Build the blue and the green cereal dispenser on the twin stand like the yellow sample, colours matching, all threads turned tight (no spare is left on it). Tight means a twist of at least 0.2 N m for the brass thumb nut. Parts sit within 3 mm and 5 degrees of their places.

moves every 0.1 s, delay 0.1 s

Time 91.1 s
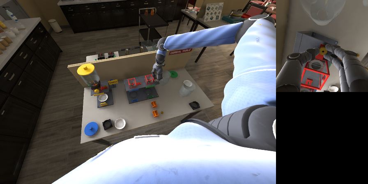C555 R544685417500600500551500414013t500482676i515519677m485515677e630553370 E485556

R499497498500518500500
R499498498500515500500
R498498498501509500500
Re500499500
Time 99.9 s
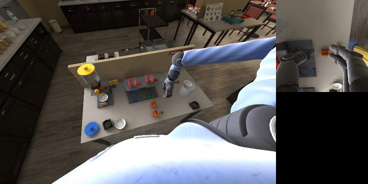C555 R563690369500600500514500401046t500465677i515533678m485533678e657560347 E485556

R498538463
R497539463
R496538465e498521500
R496538469e495520502
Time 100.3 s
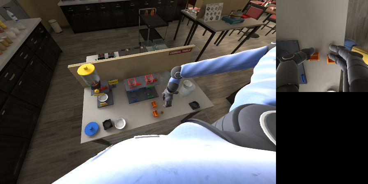C555 R562705355500600499515499401046t500465677i515533678m485534678e656567347 E485556

R497536474e495520501
R499529482
R499520491501499501500
R500510496
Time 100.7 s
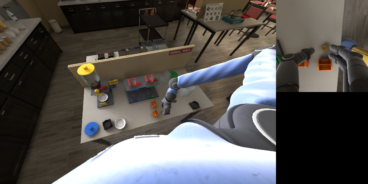C555 R561721344500600500515500401046t500465677i515533678m485534678e653577349 E485556

R500502498500500500500
hold
R499499499
hold
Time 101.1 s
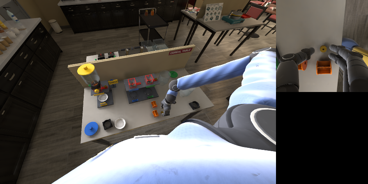C555 R561723344500600500516500401046t500465677i515533678m485534678e653577349 E485556

hold
R497506498t500505500i500495500m500496500
R496514497
R496517497t500505500i500495500m500496500
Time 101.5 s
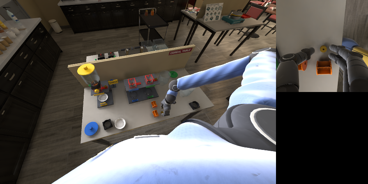C555 R561724344500600500516500401044t500466677i515533678m485533678e652578349 E485556

R498514499t500505500i500495500m500496500
R499508499t500505500i500495500m500496500
Rt500505500i500495500m500496500
Rt500505500i500495500m500496500
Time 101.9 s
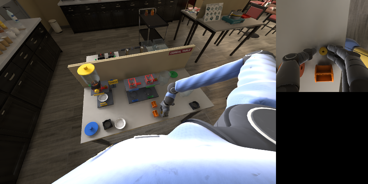C555 R560730343500600500516500401032t500473676i515526678m485528678e650582350 E485556

Rt500505500i500495500m500496500
Rt500505500i500495500m500496500
Rt500505500i500495500m500496500
Rt500505500i500495500m500496500
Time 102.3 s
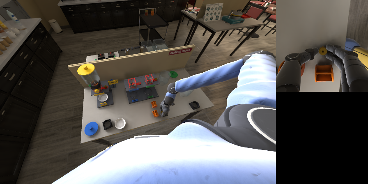C555 R560730344500600500516500401022t500478676i515521678m485523678e650582350 E485556

Rt500499500i500501500m500496500
Rm500496501
Ri500501499m500496500
R500500499t500509497i500493498m500496498
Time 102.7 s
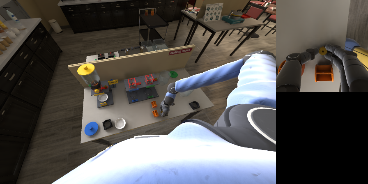C555 R560730344500600500516500401019t500479677i515520678m485519678e650582350 E485556

Rt500518494i500486496m500491496
R500499499t500523490i500482494m500487494
R499494499t500521491m500486495
R499487501
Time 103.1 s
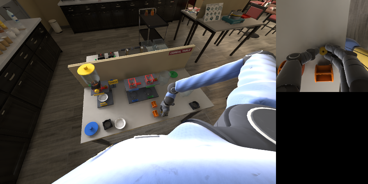C555 R560730343500600500516500401014t500482676i515519678m485518677e650582350 E485556

R498479508500499500500t500519492i500482493e505486499
R496472517500497500500e502482502
R491466527500496500500e499479506
R486462533500495500500e495478510
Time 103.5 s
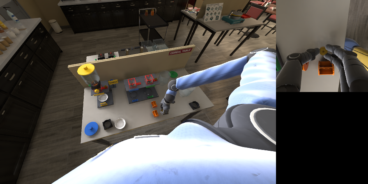C555 R560723347499600500518500402014t500482676i515519678m485518677e651577350 E485556

R479460534500494499500
R473461532500493499500
R467463530500493499500
R463465527500493499500
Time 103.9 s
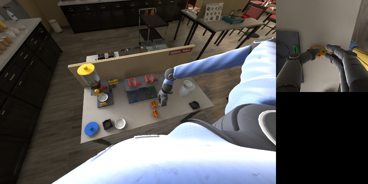C555 R552707361499600500526500403014t500482676i515519678m485518677e647568357 E485556

R459466525500492500500e468484527
R458468524500492500500e465483527
R457470525500493499500e464485527
R457472526500493499500e464486525
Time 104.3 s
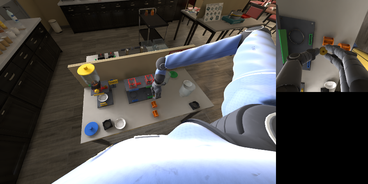C555 R534692374499600500538500407014t500482676i515519678m485518677e629560372 E485556

R457473528500492500500e465486522
R458474529500492500500e464484521
R460476532501493500500
R460477536501494500500
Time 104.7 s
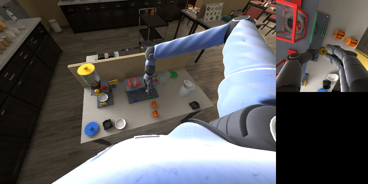C555 R518682385500600499547500412014t500482676i515519678m485518677e617554379 E485556

R463483536500495500500
R467490534500496500500
R477499525501497500500e478500509
R487506515e487502506
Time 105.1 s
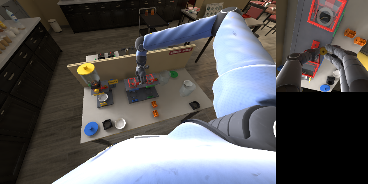C555 R503674400500600499553499416014t500482676i515519678m485518677e602550385 E485556

R495506505
hold
hold
hold
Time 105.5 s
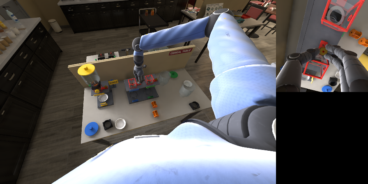C555 R500678405500600500555500416014t500482676i515519678m485518677e598552387 E485556

Rt500518492i500481492m500486494
hold
R499500500
R501504501499500499500
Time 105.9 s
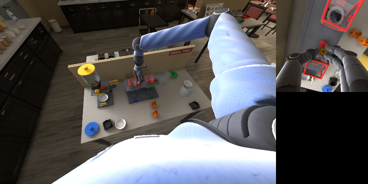C555 R500678405500600500555500416014t500482676i515519678m485517677e598552387 E485556

R504508502498500499500
R503508501
R502506500499501499500
R500504499
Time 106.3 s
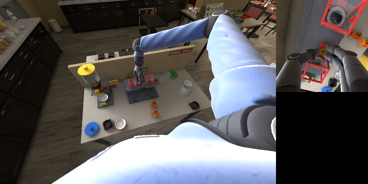C555 R501682406501600498555498416014t500482676i515519678m485517677e597554387 E485556

R499504499
R499504498
R499505499501501500500
R499505499501506500500
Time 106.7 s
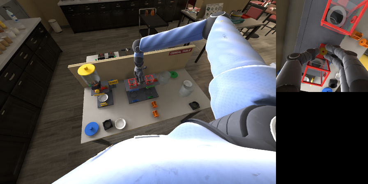C555 R501683406502600498554497416013t500482676i515519677m485517677e596555388 E485556

R500504499500511500500
R500504499500515500500t500518493m500488496
R499501499500517500500
R499499499500517500500
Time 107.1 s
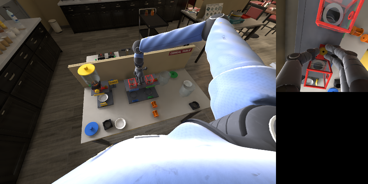C555 R501685406502600498541497409014t500482676i515519677m485517677e597557387 E485556

R499499499500517500500
R499499499501516500500e503504499
R499499499501513500500
R499499499500507501500
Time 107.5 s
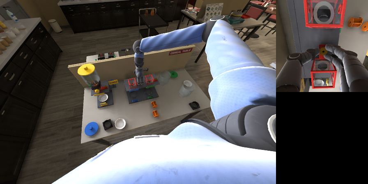C555 R502684406501600497518497402014t500482676i515519677m485517677e598558387 E485556

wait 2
Rt500514495i500485495m500490497
R498498499t500505499i500495499m500497499
Rt500499500i500501500m500501500
R498498499500499500500t500498500i500502500m500502500
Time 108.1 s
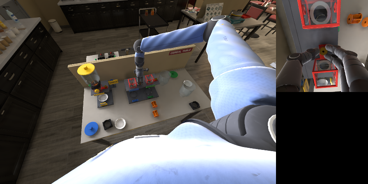C555 R502684406500600497512497401016t500481676i515520678m485519678e599558387 E485556

R496498496502493500500t500497499i500503499m500503499
R494498493503487501500t500496500i500503500m500503500
R494498487502484501500
R498498483501485500500t500498500i500502500m500501500
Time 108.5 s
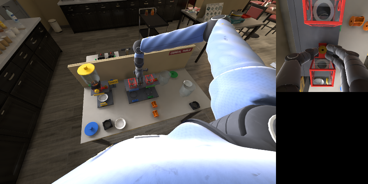C555 R500684404500600500525500403023t500477676i515524678m485521677e599558386 E485556

R509498490500490500500i500499500e509495497
R521499502
R531500507t500507498
R532500508t500511497
